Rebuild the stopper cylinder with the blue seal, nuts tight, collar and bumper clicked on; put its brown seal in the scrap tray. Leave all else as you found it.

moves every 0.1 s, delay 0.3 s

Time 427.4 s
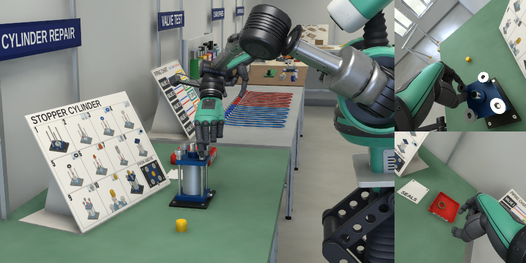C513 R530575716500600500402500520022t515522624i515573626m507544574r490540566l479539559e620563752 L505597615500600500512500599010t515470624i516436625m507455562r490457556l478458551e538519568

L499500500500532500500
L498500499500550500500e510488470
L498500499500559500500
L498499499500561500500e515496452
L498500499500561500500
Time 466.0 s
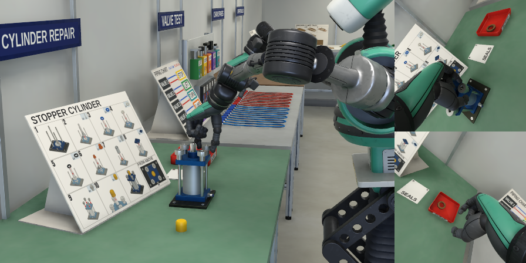C513 R530575716500600500402500520022t515522624i515573626m507544574r490540566l479539559e620563752 L508597629500600500571500430020t515478624i515429625m507457574r490460566l479461560e547529532

Lt500495499i500505499l500500499
Lt500501500i500501500l500501500e501495501
Lt500501500i500501500
Lt501493499i501508498m500500499r500500499l500500499
Lt501485496i502516495m500500497r500500497l501500497
Lt502482495i503519494
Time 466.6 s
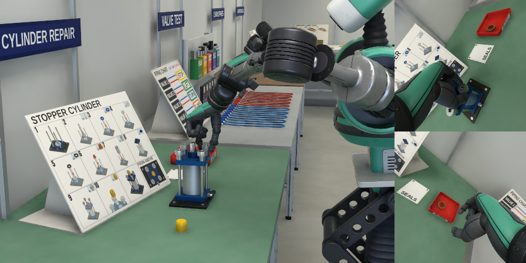C513 R530575716500600500402500520022t515522624i515573626m507544574r490540566l479539559e620563752 L508597629500600500571500430012t515472624i515434625m507457574r490460566l479461559e547528532

Lm500500497r500500497l501499497
Lt502483495i503518494m500500497r500500497
Lm500500497l500500498
L501500500500502500500m500500497r499500497l500500498
L500500500500507500500m500500497l500500498
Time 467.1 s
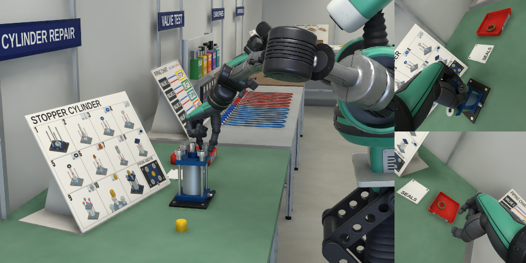C513 R530576716500600500402500520022t515522624i515573626m507544574r490540566l479539559e621563752 L508597629500600500571500430009t515470624i516437625m507457570r491460562l479461556e547527532

L500499500500513500500m500500497r500499497l500499498
L501499500500523500500
L501500500500533499500t500482494m500499498r500499498l500499498
L501500500500538499500
L502499500500537500500t496483495m500499498r499499499l500499499
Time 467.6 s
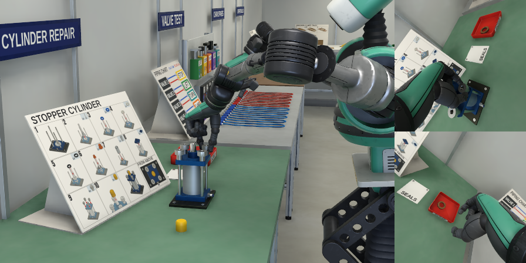C513 R530575716500600500402500520022t515522624i515573626m507544574r490540566l479539559e621563752 L508597629500600500560500420009t517470624i515437625m507457565r490459558l479460553e547528532

L502499501501525500500
L503500501501511500500
Li503519493r500499499
hold
L501499500500500500500
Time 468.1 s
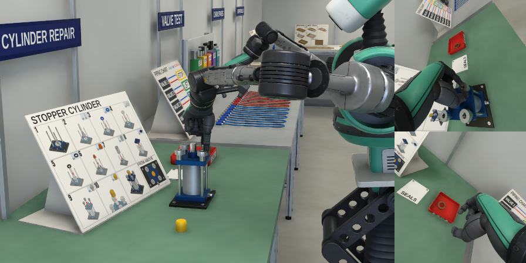C513 R530576716500600500402500520022t515522624i515573626m507544574r490540566l479539559e620563752 L507597629500600500511500401008t518469624i515437625m507455563r490458557l478459551e545537531

hold
hold
Lt496485494
L501499500500500500500
hold
L501499500
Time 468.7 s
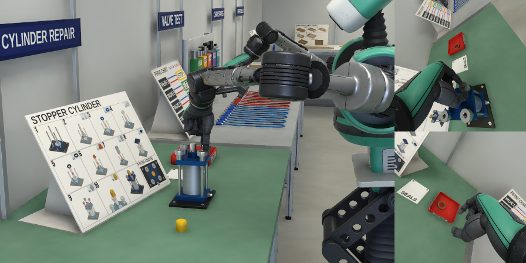C513 R530576716500600500402500520022t515522624i515573626m507544574r490540566l479539559e621563752 L507597629500600501510501401008t518469623i515437625m507455563r490457556l478459551e544538531

hold
Lt495485495
L501499500500500500500
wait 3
Lt497491497i502512496
L504499500499501500500t499498500i500502500
L505499501499502500500t500501500i500499500
Lt501501500i500499500
Lt501502500i500499500
Lt501502500i500498500
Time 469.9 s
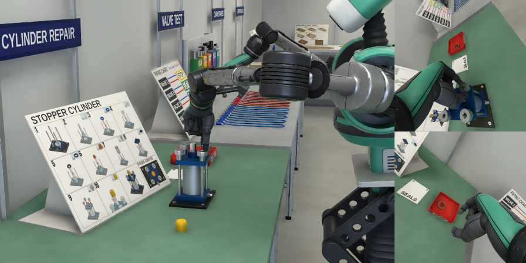C513 R530576716500600500402500520022t515522624i515573626m507544574r490540566l479539559e621563752 L507597629500600501511501401009t516470623i515436625m507455563r490457556l478459551e545538531

Lt500506500i500494500m500501503r500501502l500501502
Lm500501507r500501504l501503503
Lt499505501m499501508r500503505l501502505
Lm499500506r500501506l500501503
L501495499m500500505l500500502
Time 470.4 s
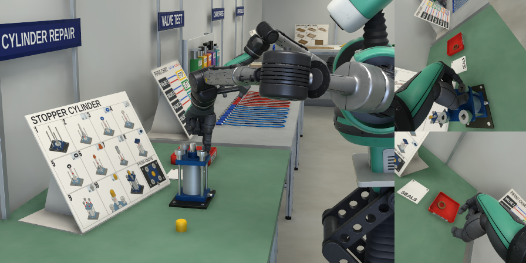C513 R530575716500600500402500520022t515522624i515573626m507544574r490540566l479539559e621563752 L508597630500600500509500400017t517475624i515430625m507456564r490458557l478459552e544537531

L501485499t499500500m500500502r500499503l500500502
L500477500m500500502r500500502l501501502
L500476500r500500502l501500502
L500480500l501500502
L500490500r500500501
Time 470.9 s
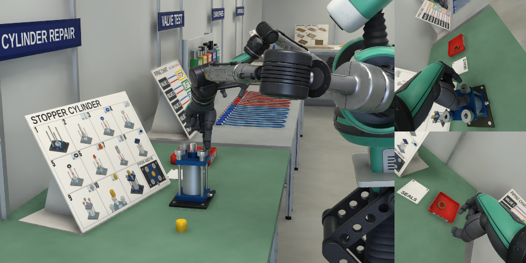C513 R530576716500600500402500520022t515522624i515573626m507544574r490540566l479539559e621563752 L508594629500600500509500400021t516479625i515428625m506457573r490460564l478461557e545537531

hold
hold
Lt500501500i500499500m500500501
Lt500506501i501492501m499499508
Lt500517502i502483502m499494528
Lt500527500i505474500m498468546
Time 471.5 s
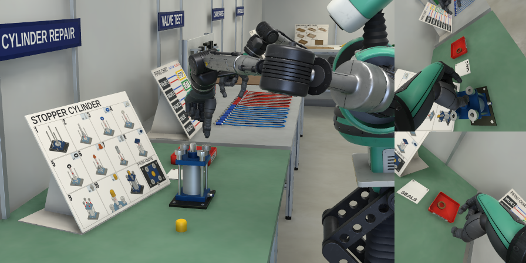C513 R530576716500600500402500520022t515522624i515573626m507544574r490540566l479539559e621563752 L508587629500600500509500400021t515478624i515428625m506457574r490460566l479461559e545535531

Lt500527497i506479498m501446541
Li504486497m503448524
Li504493498m501465505
Lm500484499
Lm499493499
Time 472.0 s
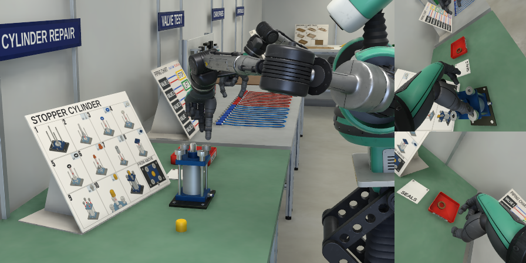C513 R530575716500600500402500520022t515522624i515573626m507544574r490540566l479539559e621563752 L508587629500600500509500400073t515504625i520402626m506430620r490460566l479461559e545535531

Lt500496501i500503501m499500500
L498499489500494500500t500488502i500510501m500508500
L494499475500487500500t500483501i500515501m500512500e515498481
L490499462500481500500t500486501i500512500m500511500e523499472
L488500454500477500500t500489500i500511500m500512500e527504469
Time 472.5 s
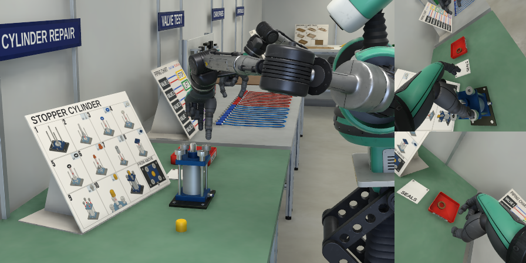C513 R530576716500600500402500520022t515522624i515573626m507544574r490540566l479539559e621563752 L508587629500600500510500400096t515510623i524396625m506395625r490460566l479461559e545535531

L488500451500475500500t500488500i500512500m500512500e529507470
L488503451500475500500t500486500i500512500m500512500e529510473
L488508452499475500500i500511500m500512500e528512476
L488514454499475500500t500498500i500505500m500510500
L488519455499474500500t500498500i500504500m500505500
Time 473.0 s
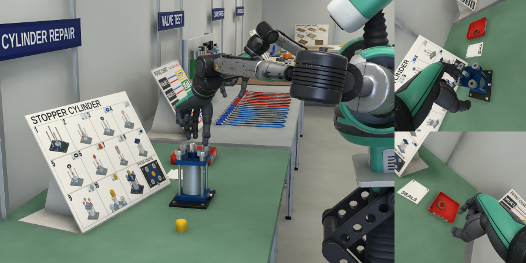C513 R530575716500600500402500520022t515522624i515573626m507544574r490540566l479539559e621563752 L503587609500600500543501410061t515490625i524416626m506413625r490460566l479461559e558536517

L489524456499475500500t500500499m500501500
L489526457500475500500t500493499i500505499m500502499r500500499l500499499
L489526458500475500500t500499500i500501500m500502500r500501500l500500501
L491531466499477500500t500494499i500503499m500504499r500500499l500499500
L494539476499480500500t500502500i500498500m500500501r500500501l500500501
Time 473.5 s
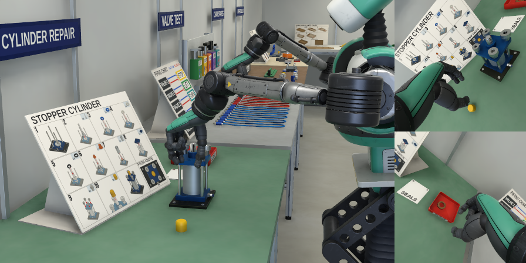C513 R530575716500600500402500520022t515522624i515573626m507544574r490540566l479539559e621563752 L496596583500600500582500443040t515481624i524427625m506425625r490460566l479461559e572545506

L496539488499484500500m500499500
L498533496499489500500t500503501
L500521500499494500500
hold
hold
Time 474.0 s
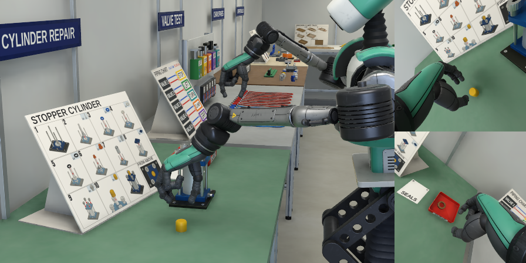C513 R530575716500600500402500520022t515522624i515573626m507544574r490540566l479539559e620563752 L493614569500600500597500477037t515479624i524427625m506427625r490460566l479461560e576550504

hold
L500500500
hold
L500503500
L501510501
L501517502
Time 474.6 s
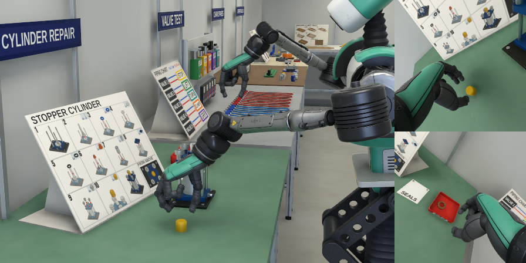C513 R530575716500600500402500520022t515522624i515573626m507544574r490540566l479539559e620563752 L493618569500600500598500480038t515479625i524427625m506426625r490460566l479461560e575550505

L501518501
L500516500
L500514500
L500512500
L500507500
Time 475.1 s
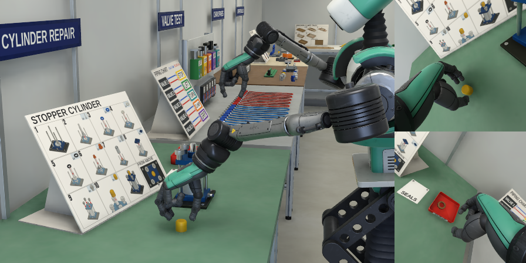C513 R530575716500600500402500520022t515522624i515573626m507544574r490540566l479539559e620563752 L493623570500600500598500480038t515479625i524427625m506426625r490460566l479461560e573551505

hold
hold
hold
hold
Lt500495500i500503500m500503500
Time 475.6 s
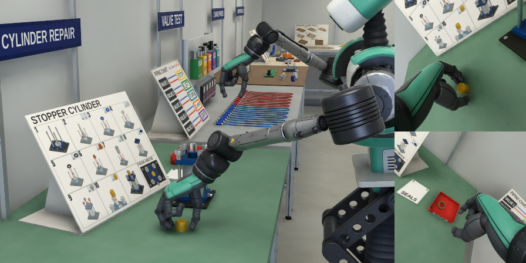C513 R530575716500600500402500520022t515522624i515573626m507544574r490540566l479539559e620563752 L493629570500600500598500480038t515479625i524427625m506426625r490460566l479461560e571551506

Lt500489500i500508500m500509500
Lt500489500i500511500m500512500
Lt500495500i500509500m500507500
Lt500501500i500499500m500505500
Lt501495498i499500499m500500499r500500499
Lt501490497i499501499m500501499r500500497l500500498
Lt501489497i499504499m500502498l501500497
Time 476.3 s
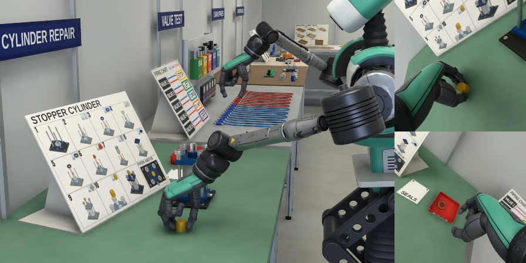C513 R530575716500600500402500520022t515522624i515573626m507544574r490540566l479539559e620563752 L493629570500600500598500480021t515472625i524436626m506436625r490460566l479461560e571551506

Lt500493498r500500497
Lr500500497l501499497
L500497500m500503499r500500497
L500491500r500500497l500500498
L500484500r500500497l500500498
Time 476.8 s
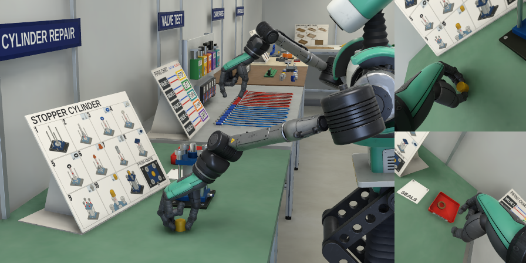C513 R530575716500600500402500520022t515522624i515573626m507544574r490540566l479539559e620563752 L493629570500600500598500480019t515469624i523434625m506436625r490460563l479461557e571551506

L501474500
L501465504r500499498l500499498
L502460513
L503458523t501492498i500505499r500499498l500499498
L504459531t501491498m500504499
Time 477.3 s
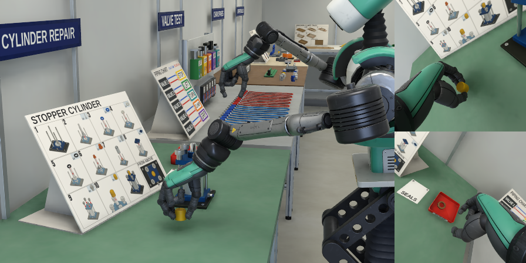C513 R530576716500600500402500520022t515522624i515573626m507544574r490540566l479539559e620563752 L493623570500600500598500480020t515470624i523434625m506436625r490460559l479460554e574551505

L504461535t501490498r499499499l500499499
L505462537i499505499r499499499l500499499
L505463538i499506498m500505498e477479517
L505467540r500498499e475477521
L506475543e474477525
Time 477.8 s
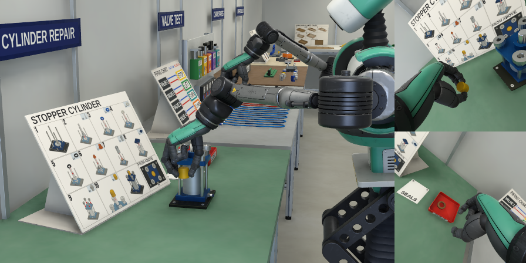C513 R530575716500600500402500520022t515522624i515573626m507544574r490540566l479539559e620563752 L495601582500600500598500480019t515469624i524434625m506436625r490459557l478459551e568546508

L506487548501501500500e472481530
L506495550e472483534
L506499548
L506501541
L504505528
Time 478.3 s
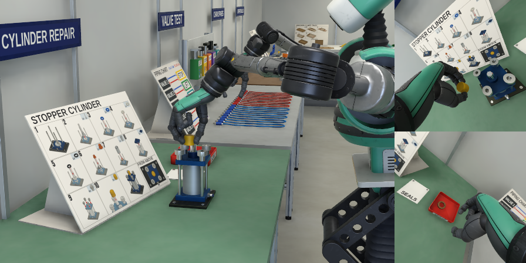C513 R530576716500600500402500520022t515522624i515573626m507544574r490540566l479539559e620563752 L498586607500600500598500479019t515469624i524435625m506436625r490457556l478458551e554535520

L502507515
L501505505
hold
hold
hold
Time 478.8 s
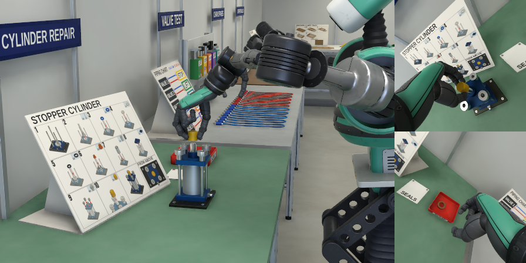C513 R530576716500600500402500520022t515522624i515573626m507544574r490540566l479539559e620563752 L499588623500600500598500479019t515469624i524435625m506436625r490457556l478458551e544531535

hold
L501502500
L501504499
L501505499
L501505500500499500500
L500505500
